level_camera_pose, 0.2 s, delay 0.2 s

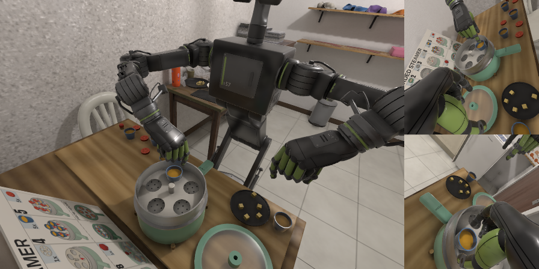R -59 390 405, -1 100 -1, 91 0 -42, 37, tips 15 11 124, 15 82 126, 6 43 74, -10 40 66, -21 39 59. L 227 310 283, -1 100 -1, 99 1 -12, 39, tips 15 -10 124, 15 -84 125, 6 -43 74, -10 -40 66, -21 -39 59. Base. Camera 1378, 5 59 81, 100 -8 0
R485598351499600499591500458037t500500500i500500500m500500500r500500500l500500500 L557578321499600499599501488039t500500500i500500500m500500500r500500500l500500500 B500500500

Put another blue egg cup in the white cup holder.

R477597373500600499582500443038t500499500i500501500m500500499 L557577321499600499599501488039t500499500l500500499
